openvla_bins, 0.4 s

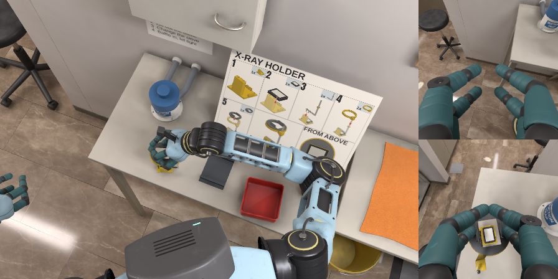R -145 28 1201, -69 13 72, 22 -90 37, 0, tips 18 -6 130, 19 8 130, -19 29 131, -19 -27 131. L -496 115 1096, 11 -46 88, 99 13 -6, 18, tips 19 17 131, 19 -17 131, -19 -17 131, -19 17 131. Base. Camera 1252, 0 -38 -92

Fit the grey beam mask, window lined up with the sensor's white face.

127 130 135 128 127 126 0 128 128 128 128 128 128 128 128 128 128 128 128 128 128 128 128 128 128 41 128 128 128 128 128 128 128 128 128 128 128 128 128 128 128
